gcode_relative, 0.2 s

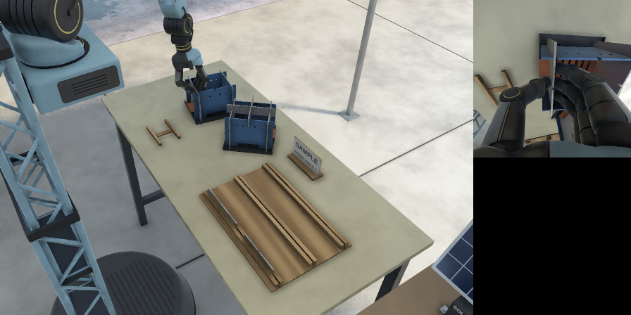R 580 306 974, 12 -4 -99, 97 -22 13, 0, tips 0 -13 176, 30 10 178, 0 10 179, -30 10 178. Camera -106 -1020 1940, 41 61 -67, 83 -56 0

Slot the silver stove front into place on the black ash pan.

G91 G1 X0.2 Y0.2 Z1.1
M100 (index) 0.0 1.0 0.5
M100 (ring) 0.0 1.0 0.4
